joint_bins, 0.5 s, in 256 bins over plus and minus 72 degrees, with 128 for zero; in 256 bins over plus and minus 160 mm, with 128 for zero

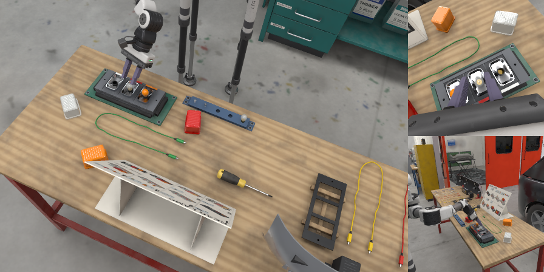R joints 92 101 -95 128 -118 66 72, 687 -235 113, 51 -26 -82, -44 -90 2, 34. Torso joints 672. Base. Camera 1458 122 1106, -52 -4 -86, -20 98 8

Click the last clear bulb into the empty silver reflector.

120 131 133 138 131 129 128 107 128 128 128 128
